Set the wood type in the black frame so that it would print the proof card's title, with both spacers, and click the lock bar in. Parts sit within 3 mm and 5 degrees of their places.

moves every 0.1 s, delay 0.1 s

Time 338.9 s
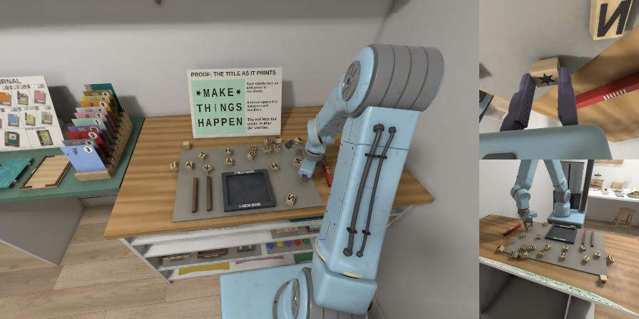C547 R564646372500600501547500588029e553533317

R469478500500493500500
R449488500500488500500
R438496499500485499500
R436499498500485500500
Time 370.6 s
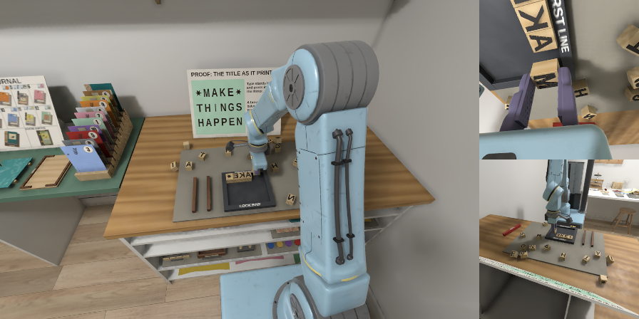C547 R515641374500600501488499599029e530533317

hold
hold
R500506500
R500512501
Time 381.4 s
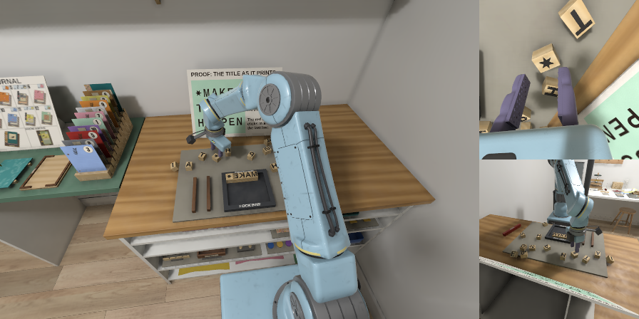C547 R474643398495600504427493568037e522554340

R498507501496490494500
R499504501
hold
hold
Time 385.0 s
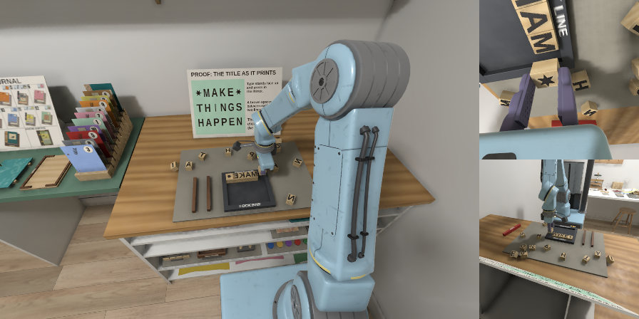C547 R521641374500600501488499599029e541533318

hold
R500504501
R499509501499501500500
R499510500
R500507500500500500500
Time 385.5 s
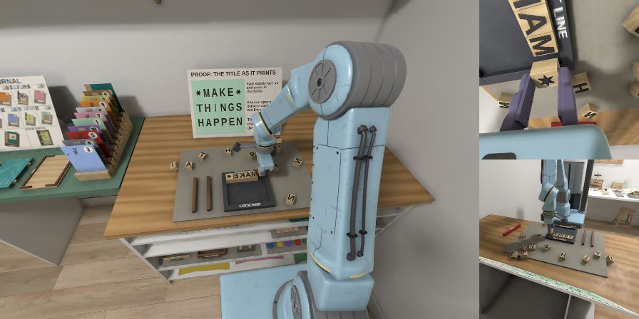C547 R521644374500600500489500599029e540535320

R498504500
R496504500
R497503500
R499503500
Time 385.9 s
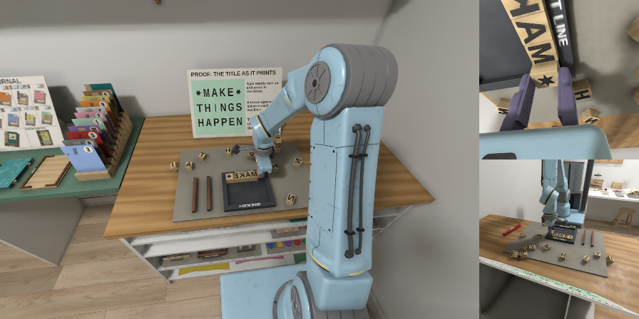C547 R520646374500600500489500599029e539535322

R499505500
R499506500
R499506501
R499505503
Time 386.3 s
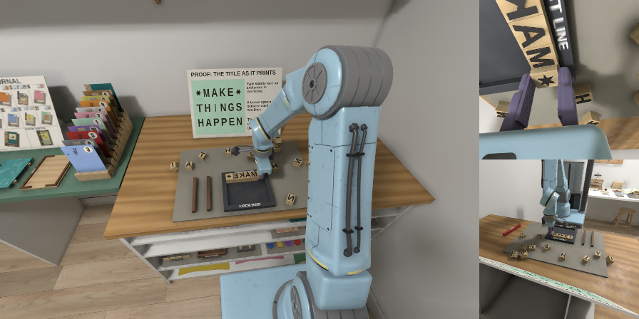C547 R520648375500600500489500599029e539536323

R499504503
R499503502
hold
hold
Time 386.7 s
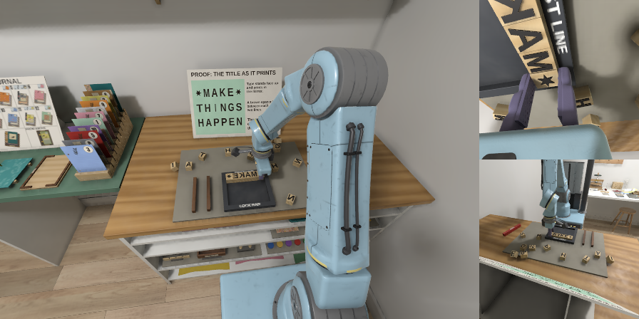C547 R520649375500600500489500599029e539537324

hold
R499501502501500500510
R499501502501500500507
hold
hold
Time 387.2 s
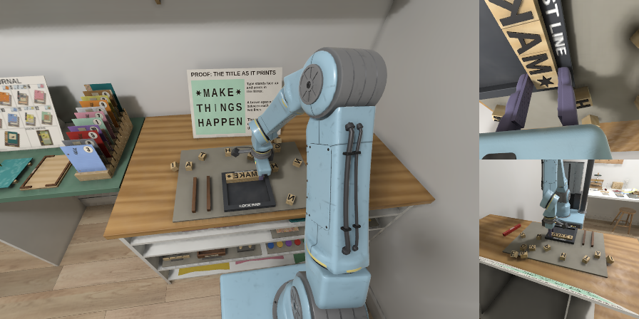C547 R520650375500600500488500599036e539537324

hold
hold
R500493500
R498486500500502500500
R491480497500509500500
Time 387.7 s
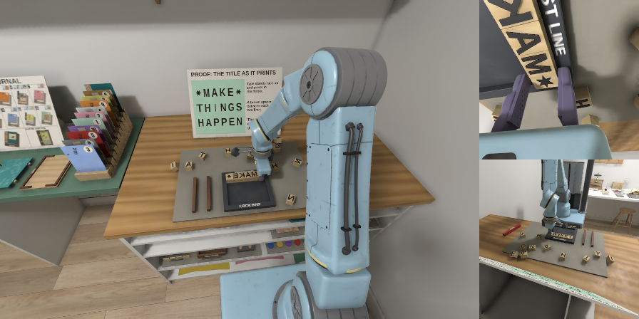C547 R520647375500600501489499599036e539536322

R483478493500517500483
R471485486500529500500e483492484
R462495481500538500500e476495487
R459500479500541500500
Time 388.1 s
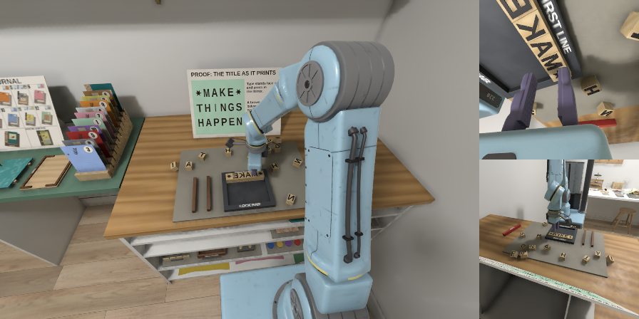C547 R510640371500600500523500597019e531532316

R459500479500542500500
R460501479500541500500
R458501479500542500500
R466501482500535500500
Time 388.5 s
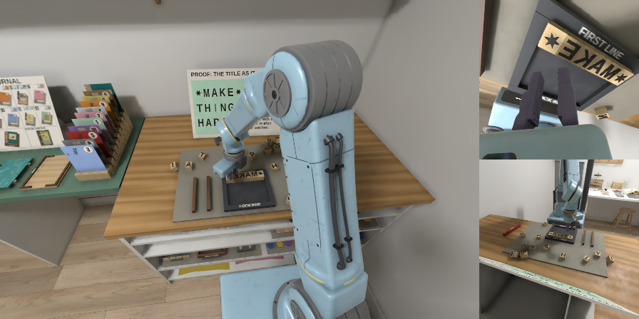C547 R492640361500600500577500564019e518532309

R478502488500524500500e474502486
R484503492500517501500e469503482
R485502492500514501500e468504481
R486502493500514500500e468506480
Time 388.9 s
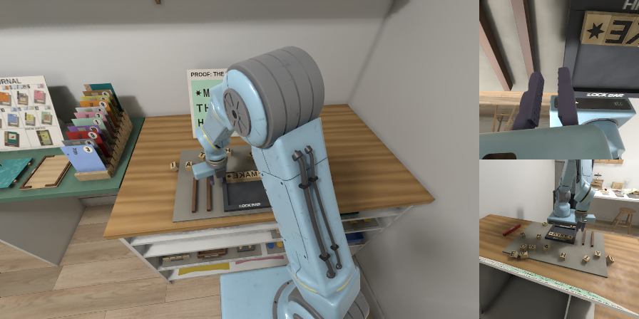C547 R481641356499600500594500533019e505533302

R486502493500514500500e467508480
R488506494500512500500e472509484
R492512496501508500500e477510493
R496512498500504500500
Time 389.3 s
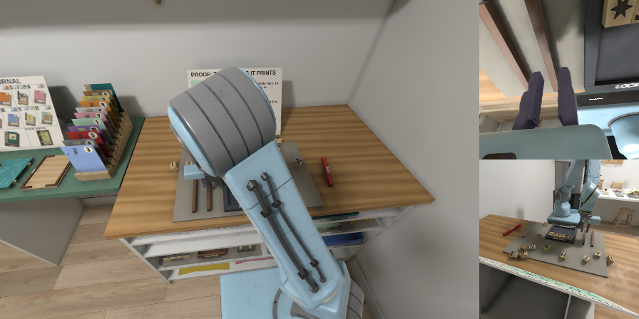C547 R476643354499600500599501514019e493537296

R498506499
hold
hold
R501501500
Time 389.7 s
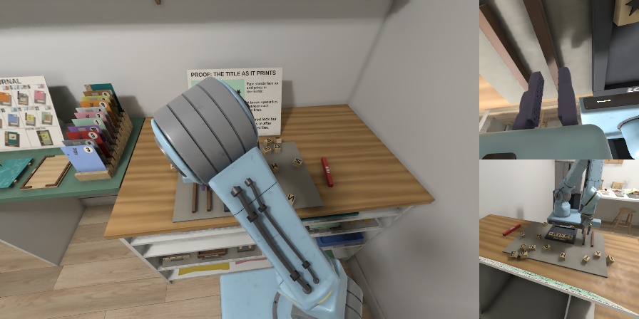C547 R475646353499600500599501512019e491538296

R501506500e493505499
R500511501500501499500e486509499
R499513501e487509501
R500512500e490508501
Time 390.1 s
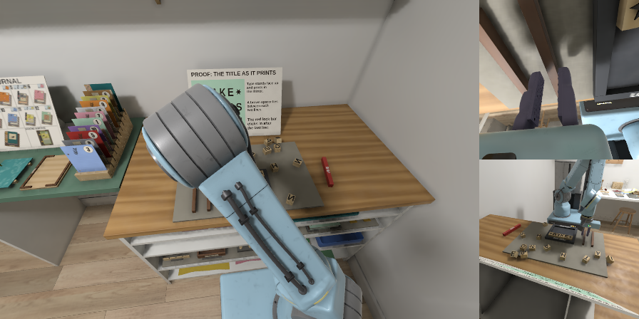C547 R475650353500600500599500511019e487541296

R499507500e493505499
R498502500e494503497
Re497501498
hold
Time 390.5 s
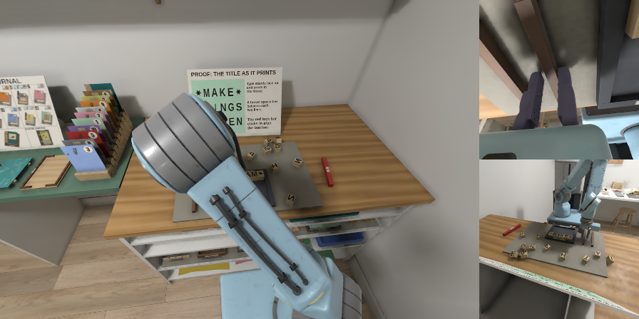C547 R475652353500600501599500511019e484543296

R500499500500500500481
hold
R500500500
hold
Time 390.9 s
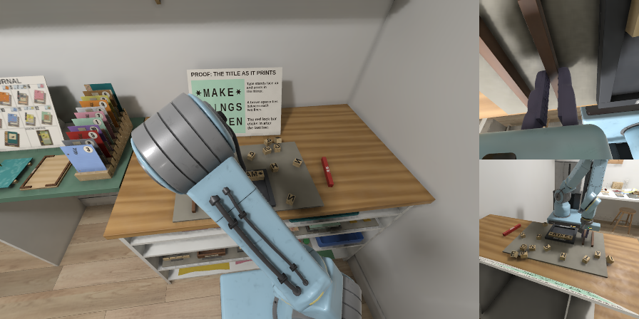C547 R474651353500600501599500511011e485543296

hold
hold
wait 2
R500495500
R501487500500499500500e500496491
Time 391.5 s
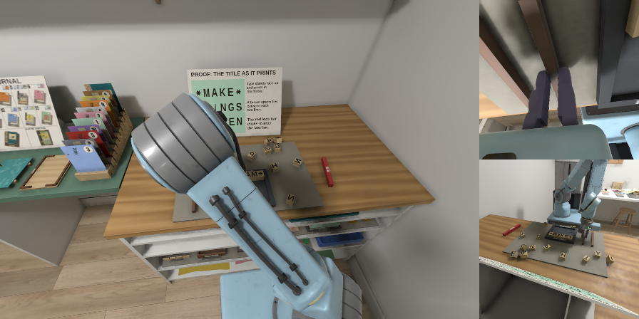C547 R475651353500600500599500511011e485542295

R504477501500494501500e503493486
R509472503500487501500e509489487
R519478506500474501500e520486499
R527489507500461502500
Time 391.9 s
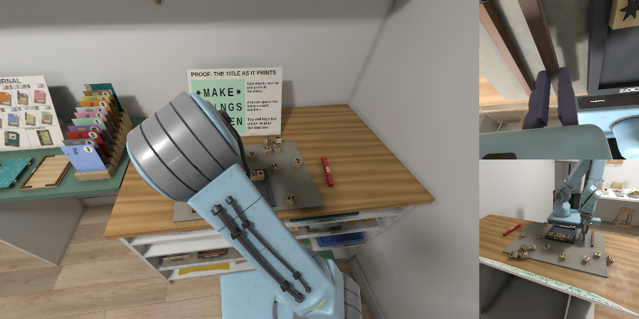C547 R478641354499600501596501527011e490538292

R531497509501456502500
R531499509501456502500
R531500509501455502500
R532500509501455502500
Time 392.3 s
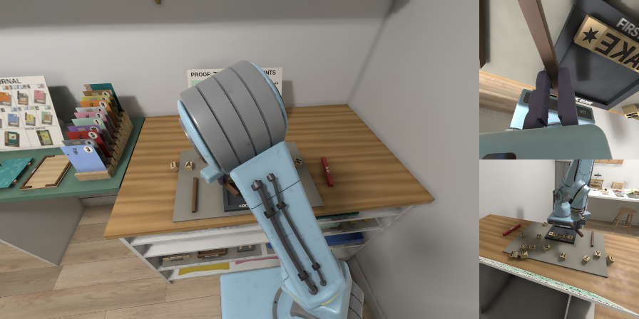C547 R491640358496600500559502581011e505533299

R530500508502456502500
R529502508502458502500
R521506506502470502500
R511509504501483501500
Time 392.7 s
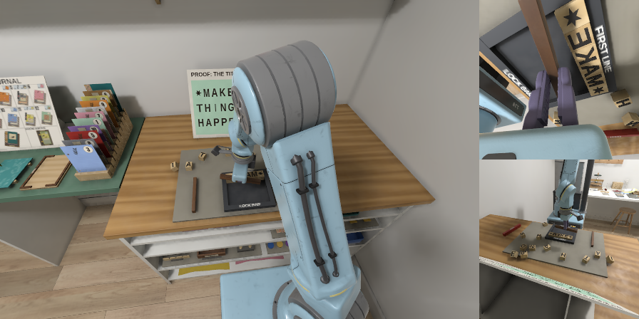C547 R504640362493600500499500600011e515531306

R505507501501492500500
R501502500500498500500
hold
hold
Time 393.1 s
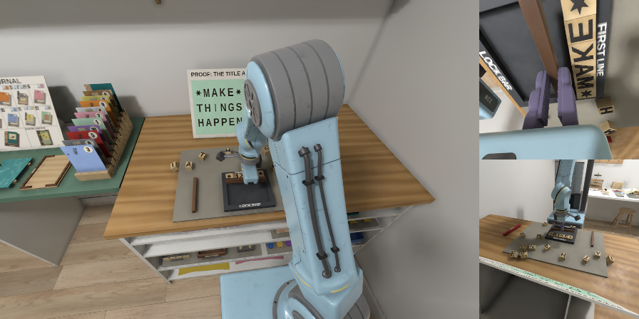C547 R506642362492600500489499599011e516531307

R500505500500500499500
R500509500
R500511500
R501509500
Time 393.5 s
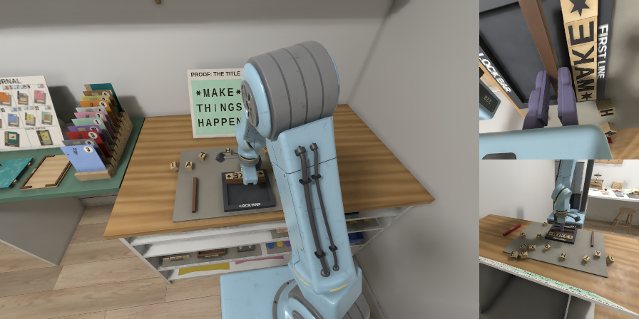C547 R506645362493600500488499599011e515533309

R503506500
R504504500
R503502500501500499500
R501503501501500498500
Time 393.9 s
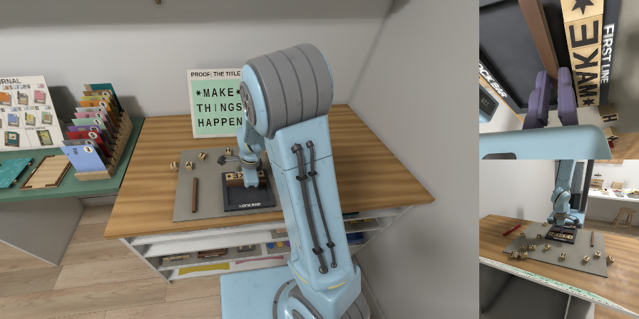C547 R507648362493600500489499599011e515533310

R500504501500500497500
R500505501500500495500
R500505500501500496500
R500504500501500498500
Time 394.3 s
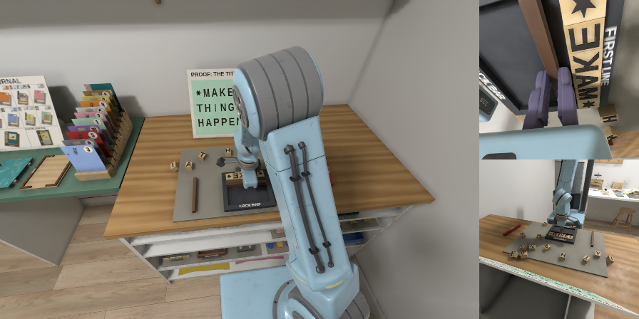C547 R507649362499600501488499599011e511535311

R500502500500500499500
R500501500
hold
hold
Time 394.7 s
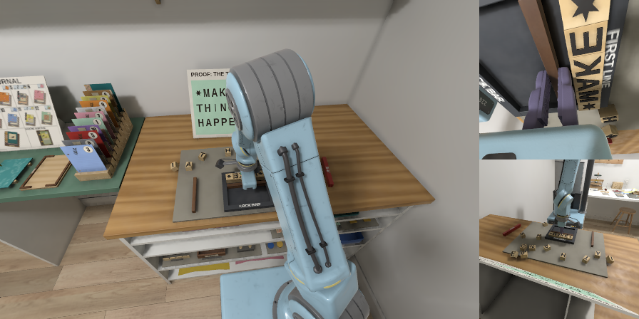C547 R507650362500600501488499599011e510535311

R500501500500500500510
R500501500500500500506
hold
hold
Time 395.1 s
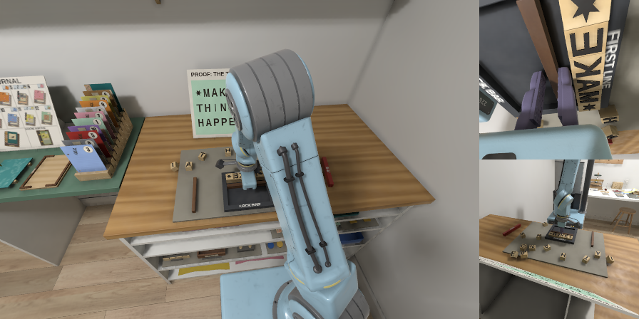C547 R507650362500600501488499599017e510535311

R500496500
R499490501
R499488501
R500492499
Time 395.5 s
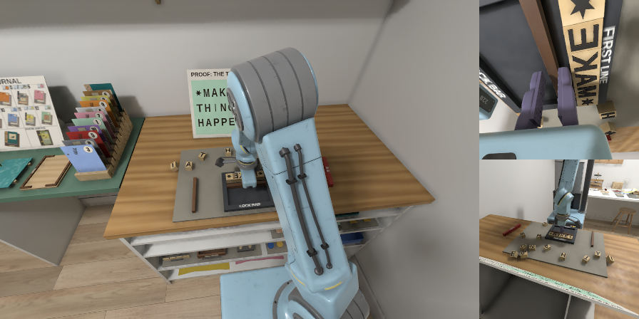C547 R507647363500600501488499599017e511534309

R501496494500500500483
R501499486
R501502484
R502504488
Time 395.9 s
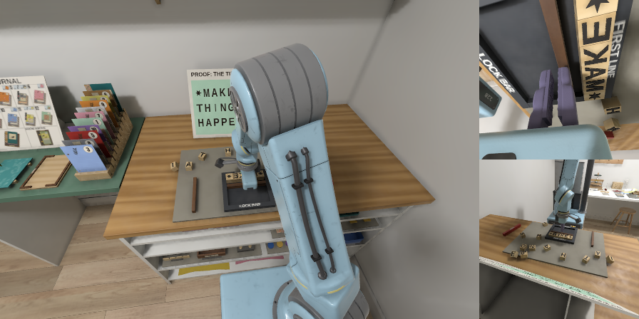C547 R507646358500600501489499599000e512532306

R501507493
R500511497
R500512500
R500509502
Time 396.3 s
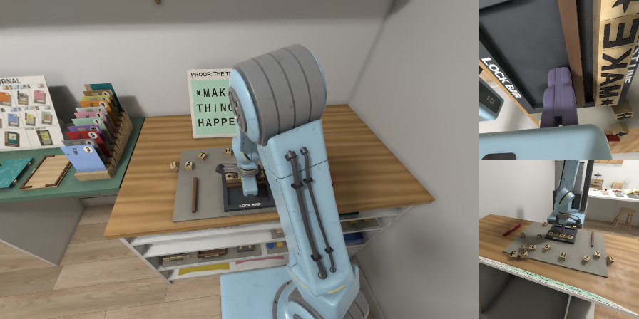C547 R508651356500600501488499599000e511533307

R500505504
R499502509
R499500510
R499500508
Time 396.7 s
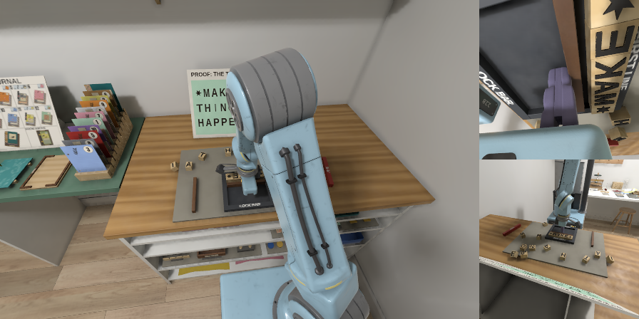C547 R507652359500600501488499599000e510535310

R499500505
hold
R500500501
hold
hold
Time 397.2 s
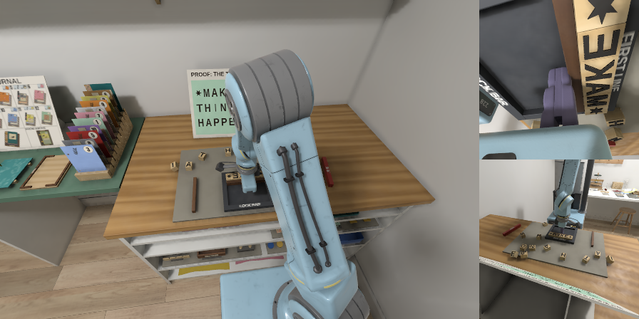C547 R507652360500600501488499599000e510535311

R500494499
R501486497
R503475497500502500500
R506470503500507500537
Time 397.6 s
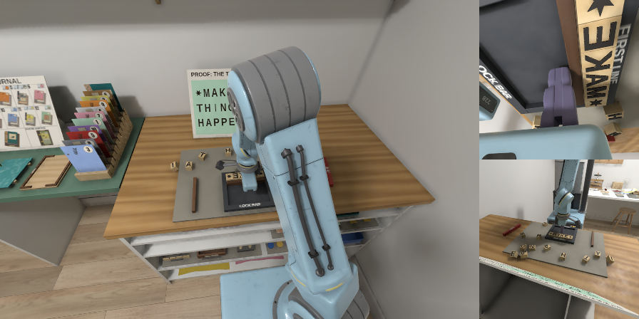C547 R508646359500600501490499599000e512532306

R516477524500520500500
R525489545500532500500
R529498557499538500500
R531500558500540501500
